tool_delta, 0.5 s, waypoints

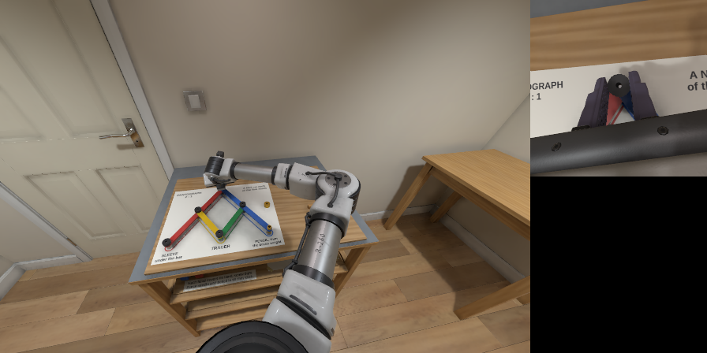R -194 507 592, -18 79 58, 96 0 29, 25. Base. Camera 1374, 0 62 79, 100 0 0

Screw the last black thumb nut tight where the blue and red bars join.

R495499507500500500511 B500500500
